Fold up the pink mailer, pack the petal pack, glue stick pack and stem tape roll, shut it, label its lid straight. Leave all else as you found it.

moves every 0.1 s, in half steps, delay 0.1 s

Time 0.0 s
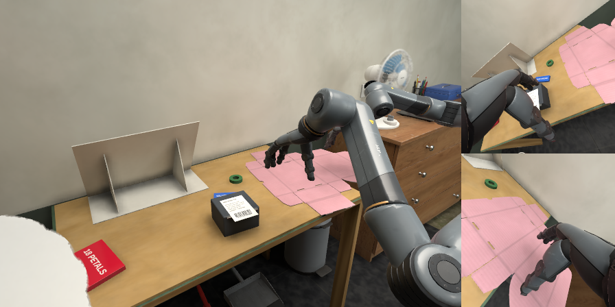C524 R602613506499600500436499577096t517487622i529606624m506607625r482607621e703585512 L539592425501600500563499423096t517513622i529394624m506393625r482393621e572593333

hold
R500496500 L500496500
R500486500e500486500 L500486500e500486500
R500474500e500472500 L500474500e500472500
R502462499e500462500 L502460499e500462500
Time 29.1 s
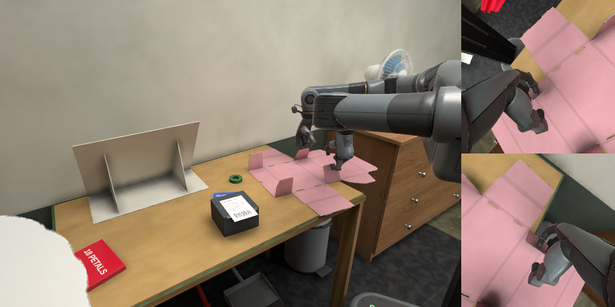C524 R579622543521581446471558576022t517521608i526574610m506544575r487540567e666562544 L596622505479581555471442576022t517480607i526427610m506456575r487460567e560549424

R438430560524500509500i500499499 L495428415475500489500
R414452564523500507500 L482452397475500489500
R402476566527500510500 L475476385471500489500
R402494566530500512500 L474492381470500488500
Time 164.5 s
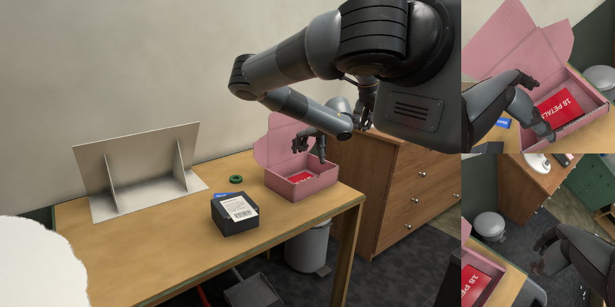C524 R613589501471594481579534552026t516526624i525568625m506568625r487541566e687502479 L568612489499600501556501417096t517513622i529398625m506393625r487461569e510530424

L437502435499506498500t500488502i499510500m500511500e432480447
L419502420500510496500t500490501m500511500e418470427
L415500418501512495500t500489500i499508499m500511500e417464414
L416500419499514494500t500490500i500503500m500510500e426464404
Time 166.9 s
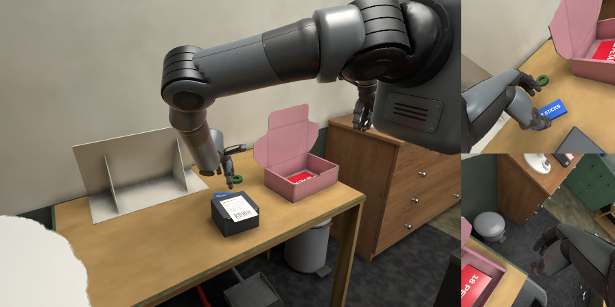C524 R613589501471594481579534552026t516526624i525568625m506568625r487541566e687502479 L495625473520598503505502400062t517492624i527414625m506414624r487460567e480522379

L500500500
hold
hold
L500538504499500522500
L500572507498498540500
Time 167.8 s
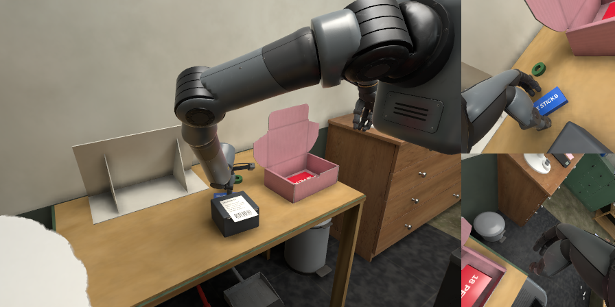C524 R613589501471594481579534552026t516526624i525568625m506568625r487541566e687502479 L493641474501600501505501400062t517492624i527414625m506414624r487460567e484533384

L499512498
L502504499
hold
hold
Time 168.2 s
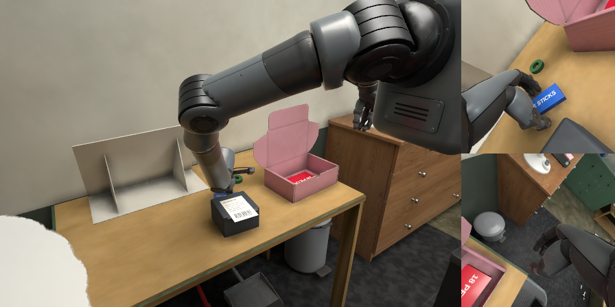C524 R613589501471594482579534552026t516526624i525568625m506568625r487541566e687502479 L493642474500600501505501400062t517492624i527414625m506414624r487460567e485535384

hold
Lt500500499
hold
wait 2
Lt500497500i500502500m500502500
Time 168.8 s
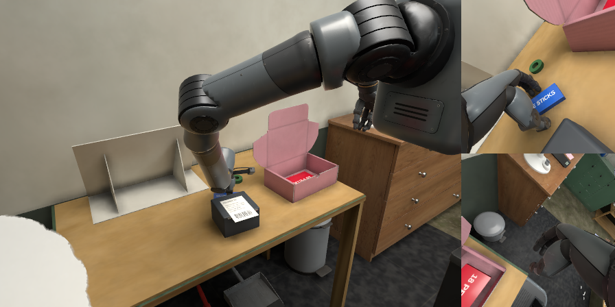C524 R613589501471594481579534552026t516526624i525568625m506568625r487541566e687502479 L493643473500600501505501400062t516492623i527414625m506414624r487460567e485535384

Lt500491501i499507500m500507500
Lt500486501i499512500m500512500
Li499512500m500512500
Lt501489500i499507500m500510500
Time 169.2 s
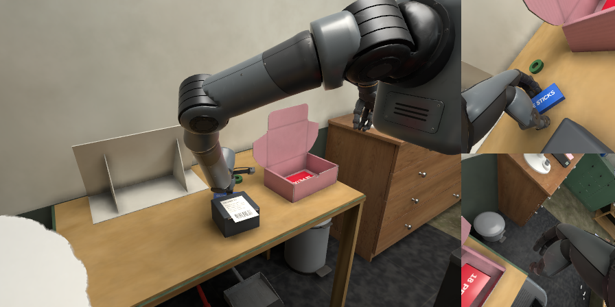C524 R613589501471594482579534552026t516526624i525568625m506568625r487541566e687502479 L493642473501600501505501400049t516487624i526421625m506421625r487460567e485535384

Lt501496500i500505500m500505500
Lt501500500i500501500m500501500
Lt501495499i500503500m500502499r500500499
Lt501489498i500504499m500504498r500500497
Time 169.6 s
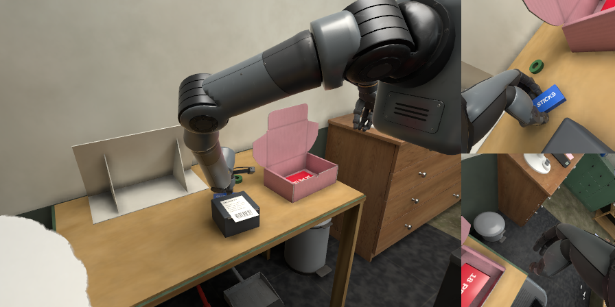C524 R613589501471594482579534552026t516526624i525568625m506568625r487541566e687502479 L493642474500600501505501400038t516483624i526428625m506428625r487460567e485535384

Lt501486497i500505498m500505498
Li500505499r500500497
Lt501486498i499508499m500507499r500500497
Lr500500497
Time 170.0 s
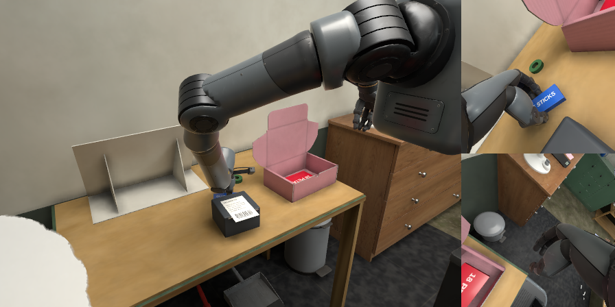C524 R613589501471594482579534552026t516526624i525568625m506568625r487541566e687502479 L493642473501600501505501400035t516481623i526429624m506429624r487459564e485535384

Lr500500497
hold
Lr500499497
hold
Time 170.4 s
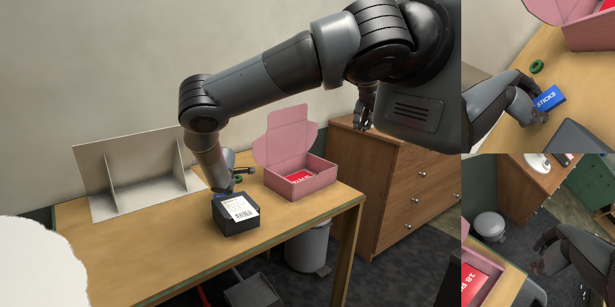C524 R613589501471594481579534552026t516526624i525568625m506568625r487541566e687502479 L493642474500600501505501400035t516481624i526430625m506430625r487459560e485535384

L500492500
L500476500r500499498
L498442501
L498416501e478416506
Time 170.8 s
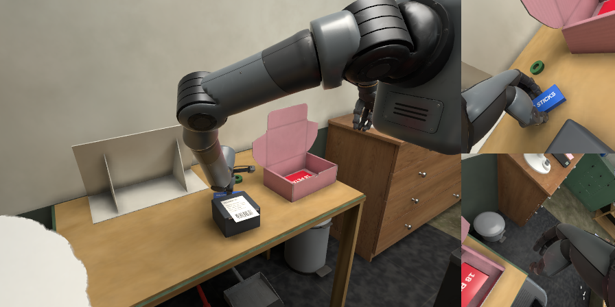C524 R613589501471594481579534552026t516526624i525568625m506568625r487541566e687502479 L493640474501600501505501400035t516481624i526430625m506430625r487458558e484533384

L500434500e485432506
L501474497500500500500
hold
hold
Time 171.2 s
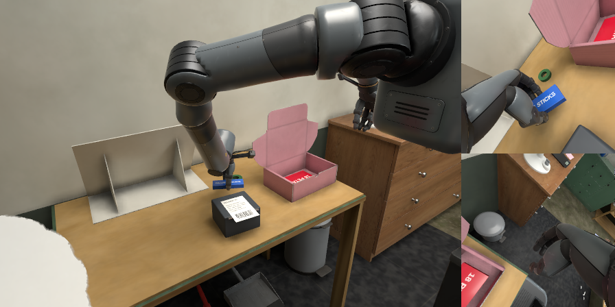C524 R613589501471594481579534552026t516526624i525568625m506568625r487541566e687502479 L493628473500600502505502400035t516481624i526430625m506430625r486458556e481521384

L527456487500498500500
L556412469500496500500
L574410457500492500500
Re502500499 L588436449500488500500e496446481
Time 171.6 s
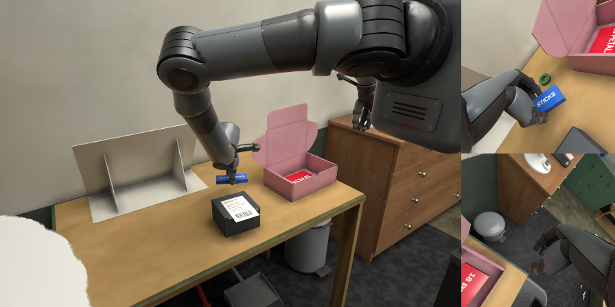C524 R613589501472594481579534552026t516526624i525568625m506568625r487541566e687502479 L499619471500600502506502400035t516481624i526430625m506430625r486458556e479512382

L602458448497484499500
L610472450497482499500
L617486455497478499500
L623494468499474498500e511540554
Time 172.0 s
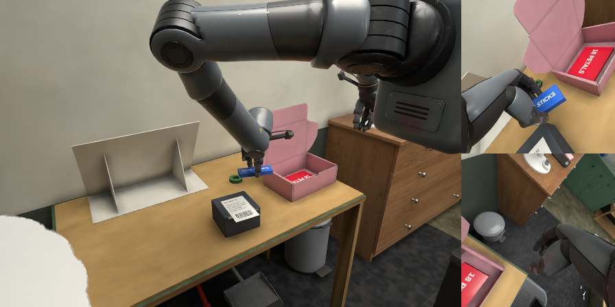C524 R613589501471594481579534552026t516526624i525568625m506568625r487541566e687502479 L519609459500600501517501402035t516481624i526430625m506430625r486458556e479505380

L623500496500472500500e525556590
L616500528501470502500e540560613
L601500559500468500500e559564616
L585502582500470500500e572554611
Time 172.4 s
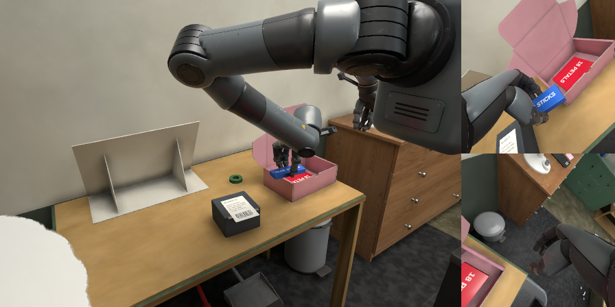C524 R613589501471594482579534552026t516526624i525568625m506568625r487541566e687502479 L545608457500600501537501407035t516481624i526430625m506430625r486458556e484516397

L569500599503474501500e575540597
L555496602503480501500e571528579
L533496564
L510496522
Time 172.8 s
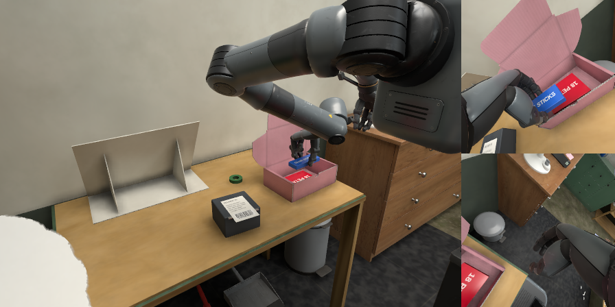C524 R613589501471594482579534552026t516526624i525568625m506568625r487541566e687502479 L561609476499600501555501416035t516481624i526430625m506430625r486458556e500525417

hold
hold
hold
hold
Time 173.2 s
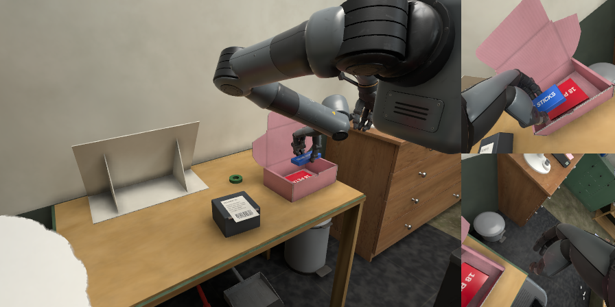C524 R613589501471594482579534552026t516526624i525568625m506568625r487541566e687502479 L562608479499600501555501417035t516481624i526430625m506430625r486458556e501526419

L475534536
L450568566500498500500e515522505
L458574555e521530508
L477566527e518530503
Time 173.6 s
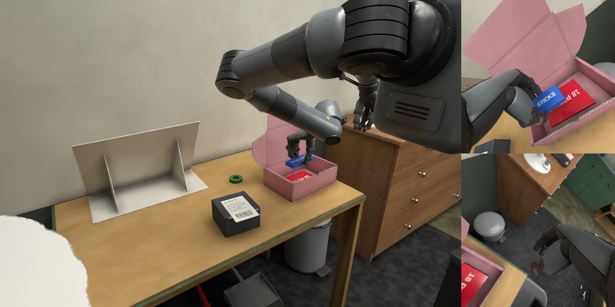C524 R613589501471594482579534552026t516526624i525568625m506568625r487541566e687502479 L557615486499600501556501417035t516481624i526430625m506430625r486458556e503528419

L493564508e519534501
L500560500e521536500
L501556497e520534498
L500548500e518528499
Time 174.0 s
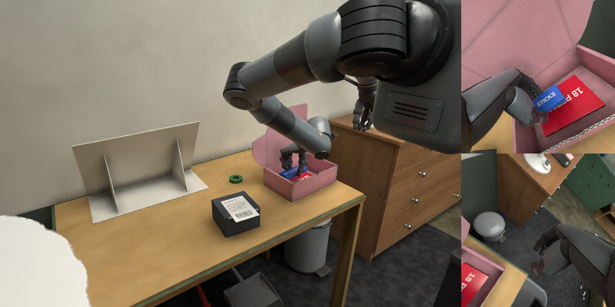C524 R613589501471594482579534552026t516526624i525568625m506568625r487541566e687502479 L555631490499600501556501417035t516481624i526430625m506430625r486458556e508537420

L500538500
L500526500
L499514498
hold
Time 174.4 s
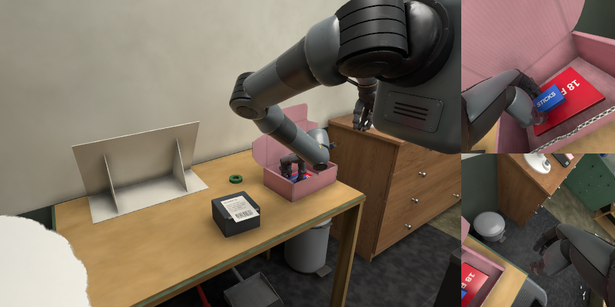C524 R613589501471594481579534552026t516526624i525568625m506568625r487541566e687502479 L555638490500600501556501417035t516481624i526430625m506430625r486458556e510540419

hold
L500500500
Lt500490498i500505499m500505498
Lt500497500i500502500m500502500
Lt500501500i500499500m500499500
Lt500501500i500499500m500499500
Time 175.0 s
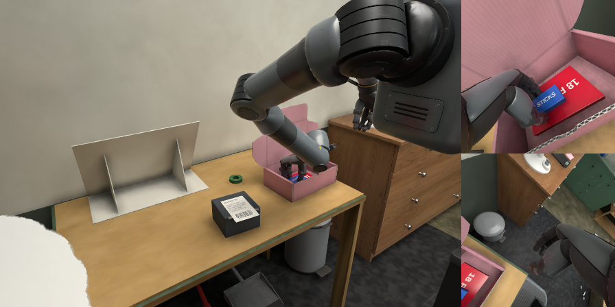C524 R613589501471594481579534552026t516526624i525568625m506568625r487541566e687502479 L555638490500600501556501417035t516482624i526430625m506430625r486458556e511540419

Lt500501500i500498500m500498500
Lt500502500i500498500m500498500
Lt500505500i501493500m500493500r500501502
Lt501509500i501491500m500490500r500501505
Lt501509500m500492500r500501505
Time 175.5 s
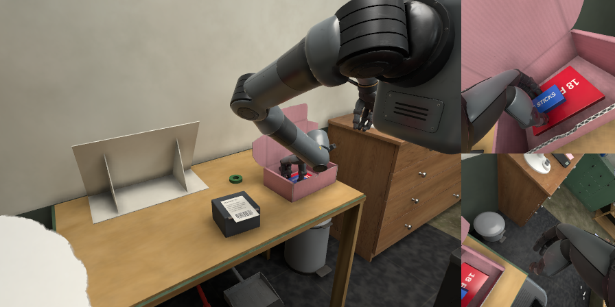C524 R613589501471594481579534552026t516526624i525568625m506568625r487541566e687502479 L555638490500600502556501417046t516486624i526423625m506423625r487458558e511540419

Lt501507499r500501506
Lt500501500r500501505
Lt500497500r500501504
L500496500t500496500m500500499
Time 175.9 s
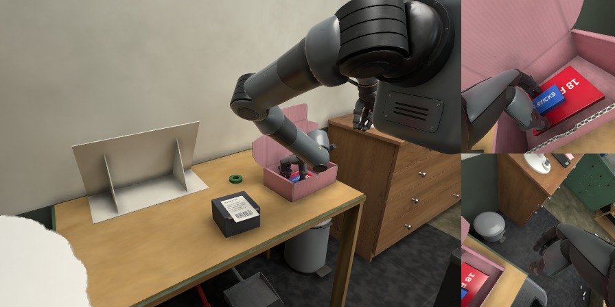C524 R613589501471594481579534552026t516526624i525568625m506568625r487541566e687502479 L555638490500600502556501417058t517493624i527418625m506417625r487460565e511541419

L500478500t500497500r500500501
L500456500t500498500
L500428500e474456503
L502408496e470444504
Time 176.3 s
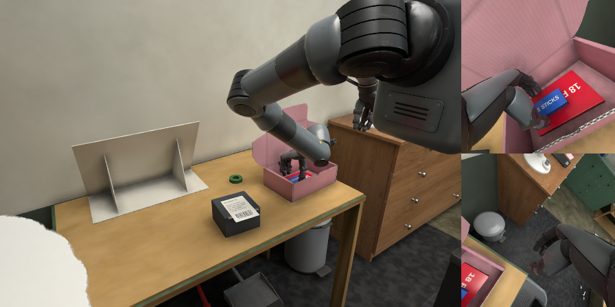C524 R613589501471594481579534552026t516526624i525568625m506568625r487541566e687502479 L555632490500600502556501417054t517489624i527418625m506418624r487460566e509538419

L514402480e469446499
L524414465e475458496
L519446473
hold
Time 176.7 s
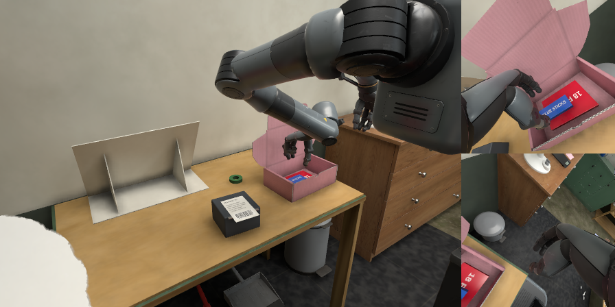C524 R613589501471594481579534552026t516526624i525568625m506568625r487541566e687502479 L558612485500600502556502417054t517489624i527418625m506418624r487460566e502527419

R500500500
hold
L501492502t500503500i500497500m500497501
L501446502500502500500t500509500i501491500m500492501
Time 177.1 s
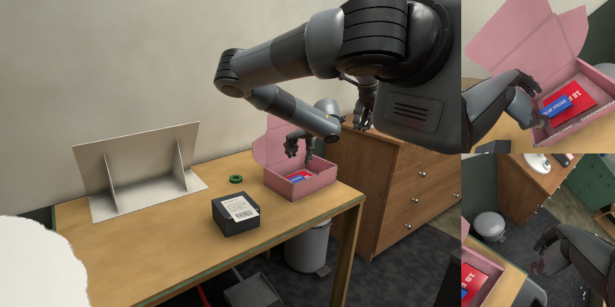C524 R613589501471594481579534552026t516526624i525568625m506568625r487541566e687502479 L558612485499600501556501417054t517489624i527418625m506417624r487460566e502526419

L501398506t500511500i501489500m500489500e480442498
L499376510500502500500e480430498
L501376513498504501500e485432497
L501378518498504501500e489434497
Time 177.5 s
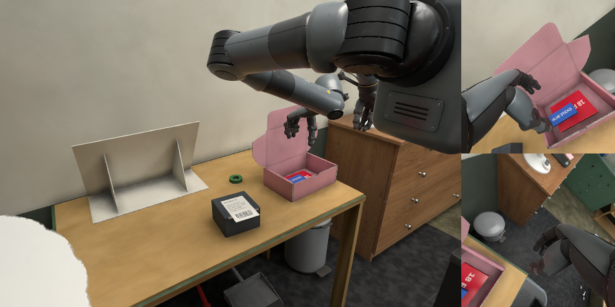C524 R613589501471594481579534552026t516526624i525568625m506568625r487541566e687502479 L558591486500600502555502416076t517499624i528407625m506407625r487460566e498517418

L500380523498506501500t500501500e492434498
L499374533497514499500e493432492
L495374542497522499500e493434488
L482398552497532499500e494448485
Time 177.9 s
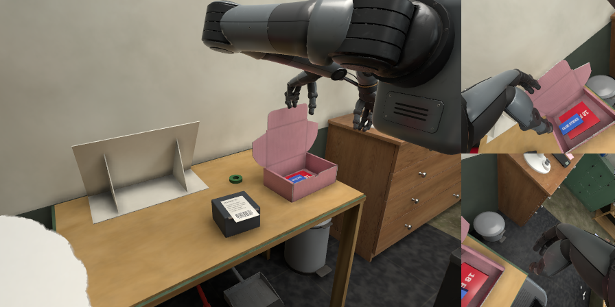C524 R613589501471594481579534552026t516526624i525568625m506568625r487541566e687502479 L558564492500600500548500412078t517501624i528407625m506406624r487460566e496502417

L462432562497538499500
L427468561497546499500
L394490553500550500500
L379504531502546499500
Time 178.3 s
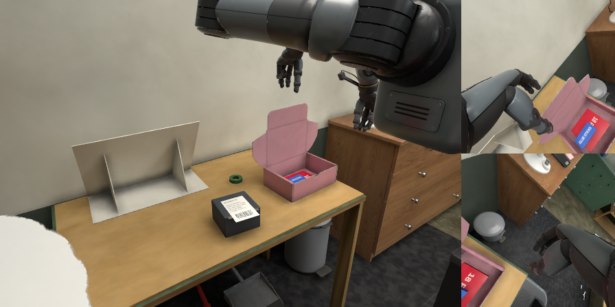C524 R614589501471594481579534552026t516526624i525568625m506568625r487541566e687502479 L547552505500600498519498402078t517501624i528407625m506406624r487460566e493495413

L377512511503538501500e467502443
L384538500503530501500e473508449
L396566496503524501500
L409592495503522501500
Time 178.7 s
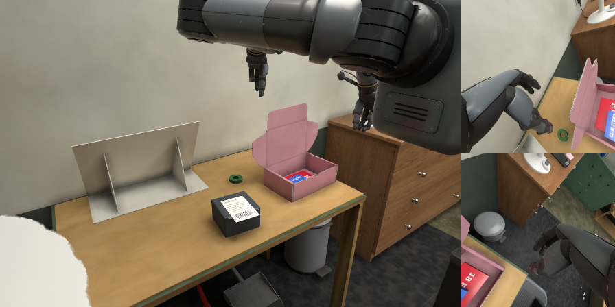C524 R613589501471594482579534552026t516526624i525568625m506568625r487541566e687502479 L522557508500600500492500400078t517501624i528407625m506406624r487460566e486496402

L423608494503520501500
L436610493501514502500
L450606494501508502500
L460608495e506544510
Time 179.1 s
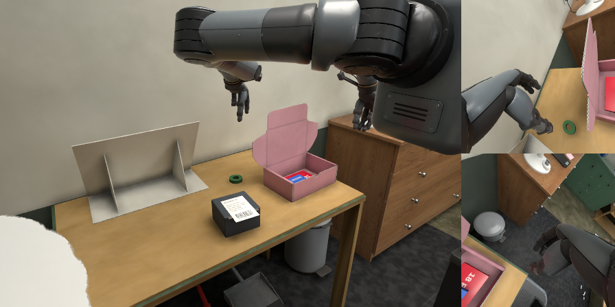C524 R613589501471594481579534552026t516526624i525568625m506568625r487541566e687502479 L506582507500600501479501402078t517501624i528407625m506406624r487460566e484508398

L465612495500502500500
L470616497
L473624497501502502500
L480630498501504502500
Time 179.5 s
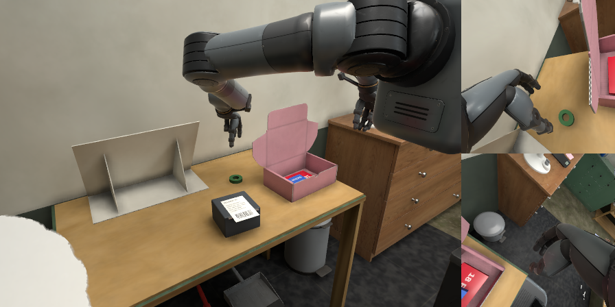C524 R613589501471594482579534552026t516526624i525568625m506568625r487541566e687502479 L499608507501600501478501403078t517501624i528407625m506406624r487460566e488520402

L487624498
L495578499e526542522
hold
L499498503
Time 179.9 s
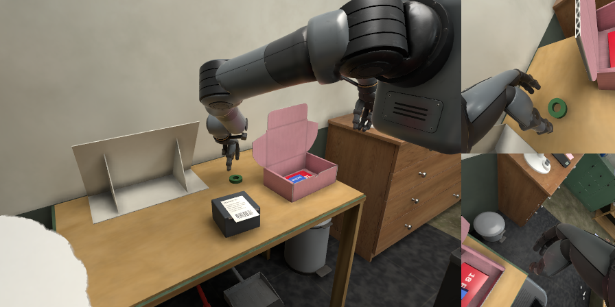C524 R613589501471594481579534552026t516526624i525568625m506568625r487541566e687502479 L497625506500600501476501403078t517501624i528407625m506406624r487460566e493530406

hold
hold
hold
hold
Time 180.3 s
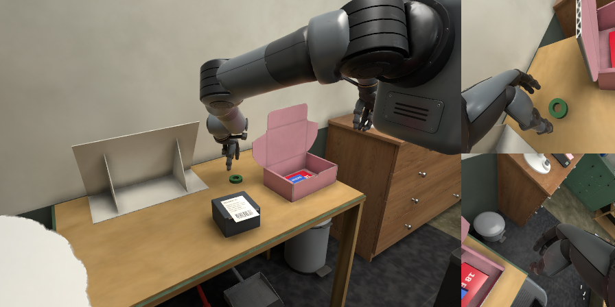C524 R613589501471594482579534552026t516526624i525568625m506568625r487541566e687502479 L497625506500600501476501403078t517501624i528407625m506406624r487460566e493530407

L515532498500518500500
L530566496500534500500
L526574497500528500500
L507560500500512500500
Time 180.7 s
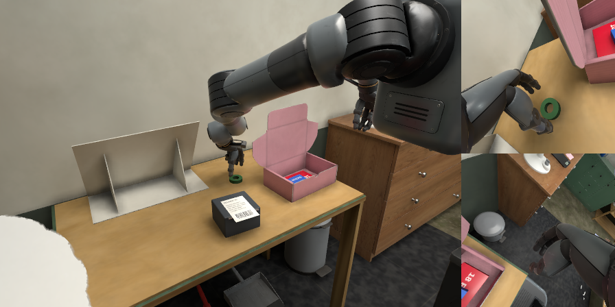C524 R613589501471594482579534552026t516526624i525568625m506568625r487541566e687502479 L501633506501600502462502407078t517501624i528407625m506406624r487460566e497536409

L498542501
L499530498
L497516499
hold
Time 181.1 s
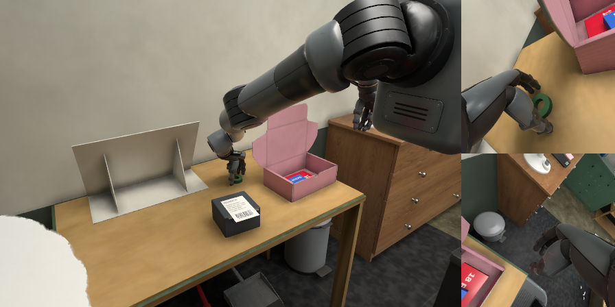C524 R613589501471594482579534552026t516526624i525568625m506568625r487541566e687502479 L501642506501600502460502408078t517501624i528407625m506406624r487460566e506545413

L500500500
hold
hold
hold
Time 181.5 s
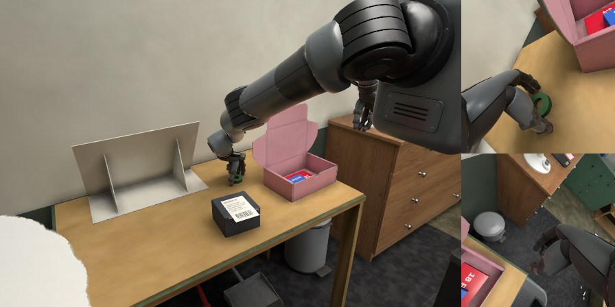C524 R613589501471594481579534552026t516526624i525568625m506568625r487541566e687502479 L501642506501600502460502408078t517501624i528407625m506406624r487460566e507545413

hold
L500498500
hold
L500498500
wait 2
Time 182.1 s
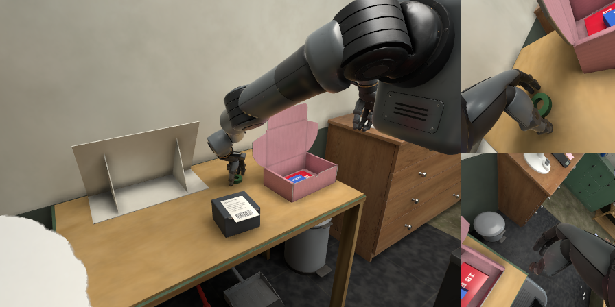C524 R613589501471594481579534552026t516526624i525568625m506568625r487541566e687502479 L501642506501600502460502408078t517501624i528407625m506406624r487460566e507545413

Lt500498500m500502500
Lt500493500i499505500m500507500
Lt500488500i499510500m500512500
Lt500488500i499510500m500512500
Lt500489500i499510500m500512500
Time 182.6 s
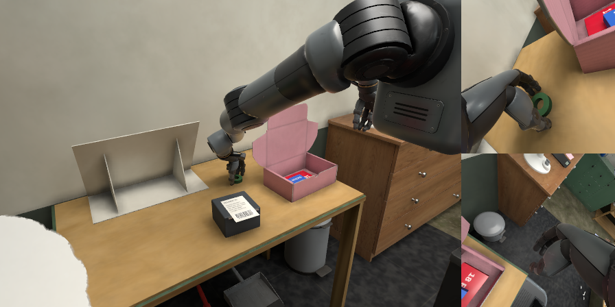C524 R613589501471594481579534552026t516526624i525568625m506568625r487541566e687502479 L501642506501600502460502408061t517492624i527414625m506415624r487460566e507545413

Lt500492500i499509500m500505500
Lt500498500i500505500m500504500
Lt500501500i500500499m500501500
Lt500496499i500501499m500504499r500500499
Lt501489499i500504499m500505499r500500497
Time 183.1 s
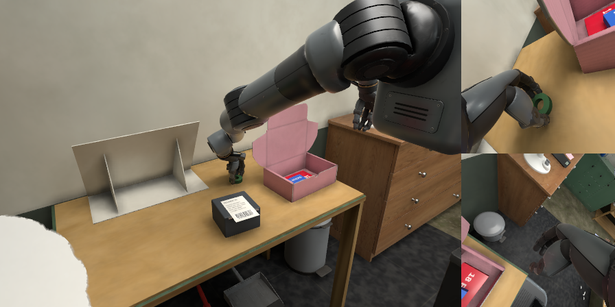C524 R613589501471594481579534552026t516526624i525568625m506568625r487541566e687502479 L501642506501600502460502408047t517486624i526422625m506422625r487460566e507545413

Lt501487499i500505500m500506499
Lt501487498i499507499m500508498r500500497
Li499508499m500509498r500500497
Lt501487498r500500497
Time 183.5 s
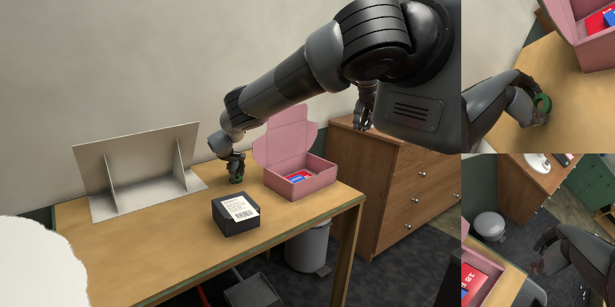C524 R613589501471594481579534552026t516526624i525568625m506568625r487541566e687502479 L501642506501600502460502408044t517484624i526423625m506423625r487460563e507545413

Lr500500497
hold
L500490500i500506499r500499497
L500478500
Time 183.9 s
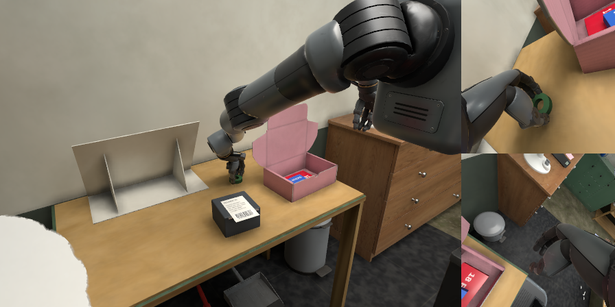C524 R613589501471594481579534552026t516526624i525568625m506568625r487541566e687502479 L501642506501600502460502408044t517485623i526424624m506424624r487460559e506544412

L499446503
L500420500r500499499e443438478
L499434498
L501474497
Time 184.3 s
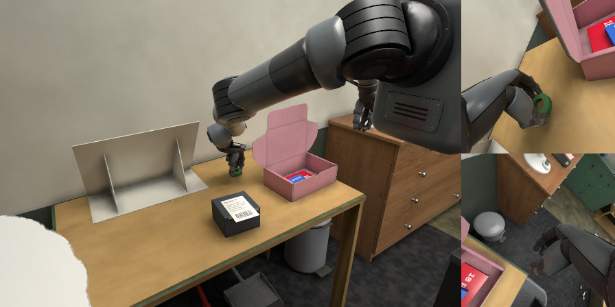C524 R613589501471594481579534552026t516526624i525568625m506568625r487541566e687502479 L501629507500600502460502408044t517485623i526424624m506424624r487458557e497535409

hold
L501500502
L500496500
R498500504 L499454498
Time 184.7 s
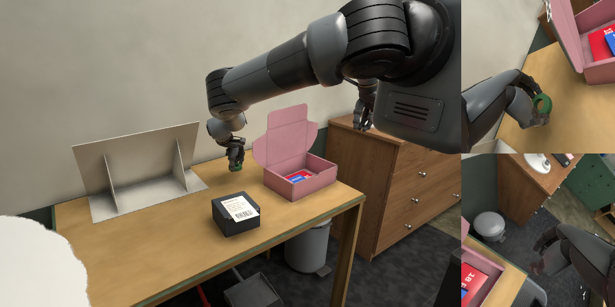C524 R613589501471594481579534552026t516526624i525568625m506568625r487541566e687502479 L501628506501600502460502408044t517485623i526424624m506424624r487458557e496534408

R494500510 L500402496500498500500
R492498514 L499376491500496500500e451412468
R492498514 L502374487499496498500e460410468
R493500516 L505376485499496498500e468424461
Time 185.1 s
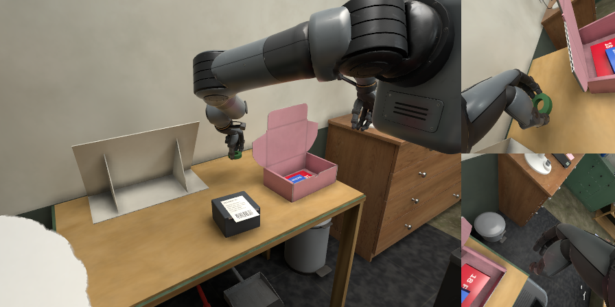C524 R612589503471594481579534552026t516526624i525568625m506568625r487541566e686503480 L501611505500600502461502408044t517485623i526424624m506424624r487458557e489523404

R493500516 L509378483499494498500e474432460
R493500516e495502503 L510376478497488499500e479428457
R492500514e491502505 L513370471497480499500e482428450
R494500513 L524386458496470500500e486438444
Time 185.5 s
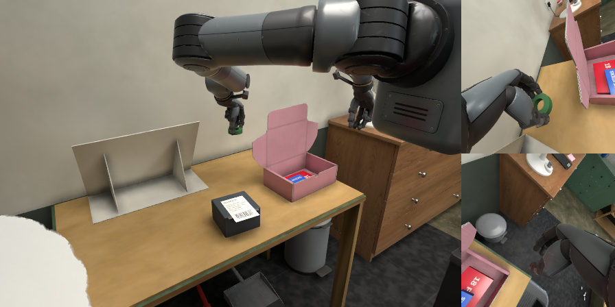C524 R610589507471594481579534552026t516526624i525568625m506568625r487541566e684504481 L503582501500600501468501405044t517485623i526424624m506424624r487458557e482503392

R494498513 L537410448496460500500
R493500516 L569452448495452499500e492490463
R491500517 L603482458497444499500e497516495
R491500517 L623498477500446500500e505528536
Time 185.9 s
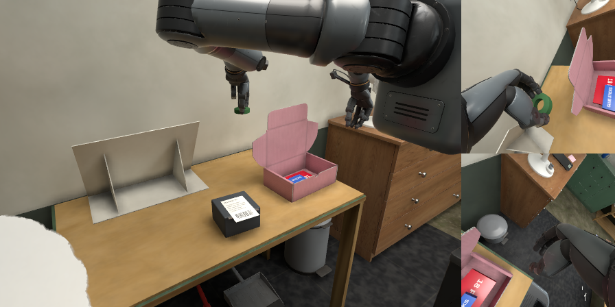C524 R609589510471594481579534552026t516526624i525568625m506568625r487541566e682504482 L511566491500600498494498400044t517485623i526424624m506424624r487458557e480497384

R494500517 L629500494502452499500e515528570
R494502517 L628506504502460499500e528528592
R495502515 L625518508500466500500
R492500514 L623534512503470501500
